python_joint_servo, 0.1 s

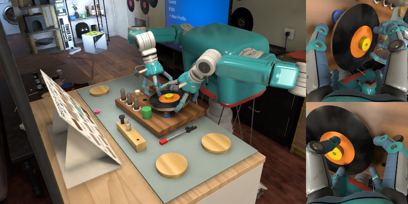R joints 105 19 -66 79 -74 82 18, 413 111 103, -12 30 -95, -44 -87 -22, 84, tips 0 -49 123, 49 0 123, 0 49 123, -49 0 123. L joints 73 97 -49 135 -61 52 30, 377 209 123, 21 -61 -77, 85 -27 45, 126, tips 0 73 123, 72 0 123, 0 -72 123, -72 0 123. Torso joints 272. Base. Camera 790 979 584, -32 -81 -49, -92 40 -6
right.servo_j([1.840, 0.334, -1.146, 1.385, -1.298, 1.434, 0.323])
right.gripper.move(0.084)
right.move_thumb(0.000, -0.049, 0.123)
right.move_index(0.049, 0.000, 0.123)
right.move_middle(0.000, 0.049, 0.123)
right.move_ring(-0.049, 0.000, 0.123)
left.servo_j([1.279, 1.686, -0.863, 2.352, -1.070, 0.910, 0.524])
left.gripper.move(0.126)
left.move_thumb(0.000, 0.073, 0.123)
left.move_index(0.072, 0.000, 0.123)
left.move_middle(0.000, -0.072, 0.123)
left.move_ring(-0.072, 0.000, 0.123)
torso.move(0.272)
base.move(0.000, 0.000, 0.000)

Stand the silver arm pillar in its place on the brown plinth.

right.servo_j([1.841, 0.335, -1.146, 1.386, -1.297, 1.436, 0.322])
right.gripper.move(0.078)
right.move_thumb(0.000, -0.045, 0.123)
right.move_index(0.045, 0.000, 0.123)
right.move_middle(0.000, 0.045, 0.123)
right.move_ring(-0.045, 0.000, 0.123)
left.move_thumb(0.000, 0.072, 0.124)
left.move_ring(-0.073, 0.000, 0.124)
